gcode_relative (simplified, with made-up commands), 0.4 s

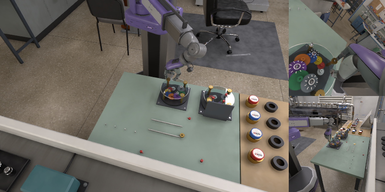R 415 413 91, 0 0 -100, 28 -96 0, 17, tips 15 24 122, 14 74 123, 7 37 87, -9 32 78, -18 32 70. Base. Camera 1114 718 852, -52 -37 -77, -54 84 -4

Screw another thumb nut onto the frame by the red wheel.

G91 G1 X-7.6 Y5.6 Z-0.6 A-0.2 B-0.1 C0.0 S0.6
M100 (index) -0.3 -2.1 0.1
